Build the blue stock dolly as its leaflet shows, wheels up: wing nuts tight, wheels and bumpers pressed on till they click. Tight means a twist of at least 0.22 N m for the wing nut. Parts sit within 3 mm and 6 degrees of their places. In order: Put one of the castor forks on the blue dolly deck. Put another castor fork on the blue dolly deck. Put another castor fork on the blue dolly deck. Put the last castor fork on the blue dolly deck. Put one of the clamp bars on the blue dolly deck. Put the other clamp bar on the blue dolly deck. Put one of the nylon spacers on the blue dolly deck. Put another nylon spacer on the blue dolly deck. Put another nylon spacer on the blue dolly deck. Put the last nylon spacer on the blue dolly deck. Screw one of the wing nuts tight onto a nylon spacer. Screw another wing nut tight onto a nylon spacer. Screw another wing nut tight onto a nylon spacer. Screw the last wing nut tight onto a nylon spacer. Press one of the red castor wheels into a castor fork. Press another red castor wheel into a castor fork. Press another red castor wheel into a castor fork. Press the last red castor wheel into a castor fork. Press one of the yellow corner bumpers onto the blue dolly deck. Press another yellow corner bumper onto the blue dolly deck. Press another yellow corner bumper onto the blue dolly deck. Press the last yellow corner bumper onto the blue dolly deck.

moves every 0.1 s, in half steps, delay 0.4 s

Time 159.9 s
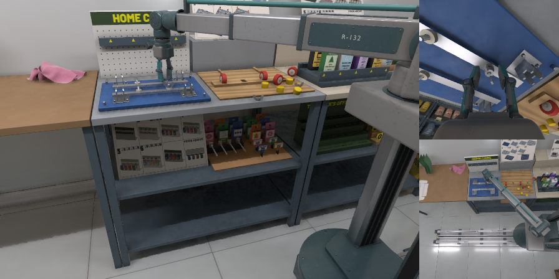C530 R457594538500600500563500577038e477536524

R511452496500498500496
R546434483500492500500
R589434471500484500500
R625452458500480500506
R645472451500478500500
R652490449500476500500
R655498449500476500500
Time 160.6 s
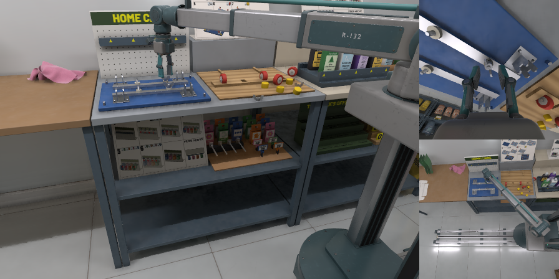C530 R459588537500600500562500578038e479531523

R655502449500476500500
R658504448498476499500
R656504447500474497500
R656502447500476497500
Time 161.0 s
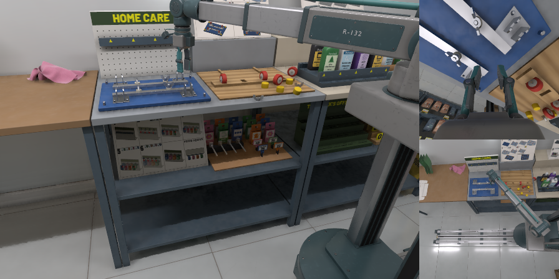C530 R481581530500600500552500585034e501526515

R656502447501476498500
R656504447500476500500
R656510447500476500500
R652518449498476499500
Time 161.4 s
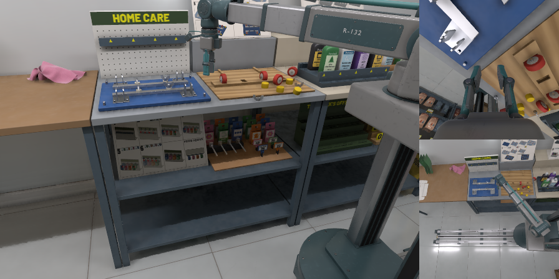C530 R507582521500600500539500592034e526526505

R631538456498478499500
R607556464501480498500
R566562478501486498500
R533556488
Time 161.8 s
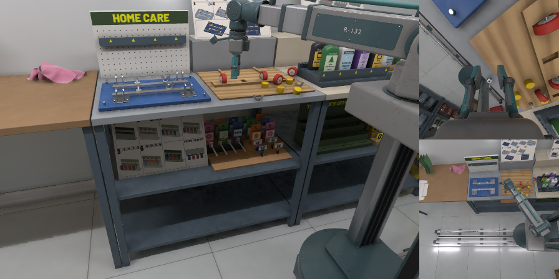C530 R533582513499600500526500597034e551527495

R510538497
R503522500
hold
R500504500
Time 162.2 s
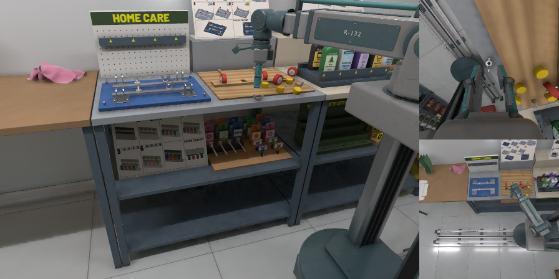C530 R552590506500600500515500599034e569533488

hold
hold
hold
R500516500500506500496
